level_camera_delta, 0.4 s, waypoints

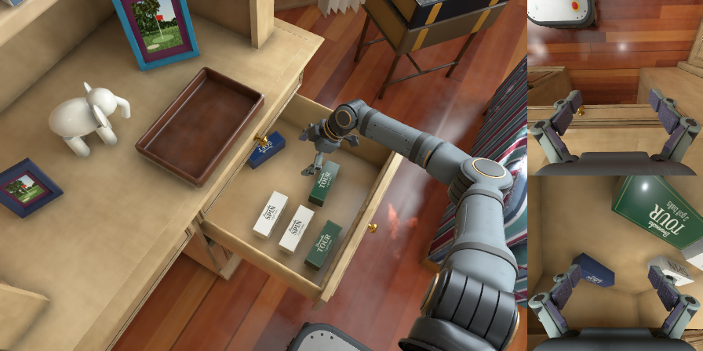R 105 951 534, -45 89 -1, 2 0 -100, 106. L -298 670 -242, 0 100 0, -52 0 -85, 106. Camera 1029, -1 90 44, 100 1 0

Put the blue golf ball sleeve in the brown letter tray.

R501507500500500500500 L500507500500500500500
